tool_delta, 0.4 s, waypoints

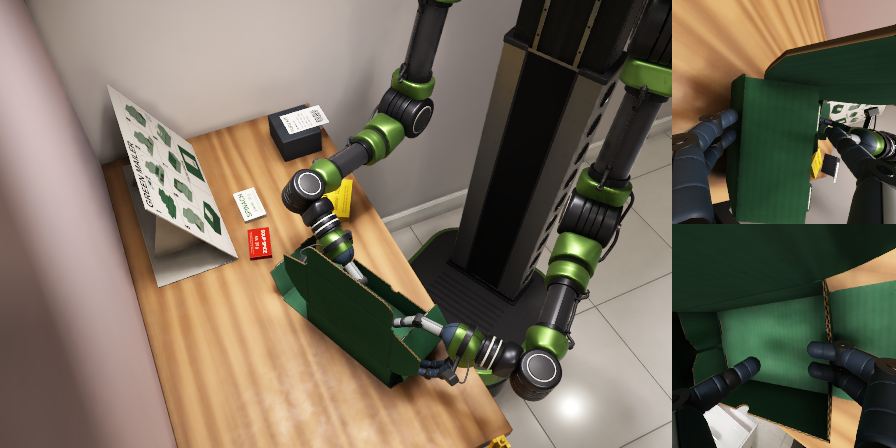R -1 1086 666, 14 89 -42, -67 40 62, 45, tips 0 -32 130, 12 30 131, -12 31 131. L 131 1050 526, -75 59 30, -45 -79 41, 99, tips 0 57 145, 12 -58 146, -12 -60 146. Base. Camera 1158, -1 79 62, 100 1 0

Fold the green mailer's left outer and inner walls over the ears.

R497503509503499501505t500500500i500507502m500503501 L498510511494505498497t500499501i500501500m500506501 B500500500
